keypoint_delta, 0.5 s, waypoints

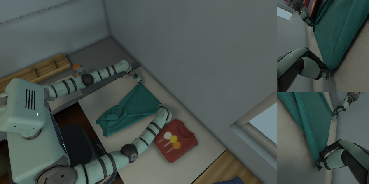R 155 957 478, 39 91 13, -30 0 95, 0, tips 14 37 104, 19 48 105, 3 37 105. L -19 954 736, 23 94 24, -74 1 67, 0, tips 12 -30 106, 15 -42 105, 5 -40 107. Base. Camera 980, -2 83 56, 100 3 0

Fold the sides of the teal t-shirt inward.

R511504502516493508515493508t500517493i499491497m501495497 L509507499523488516521489514t502478492i502512495m499507496
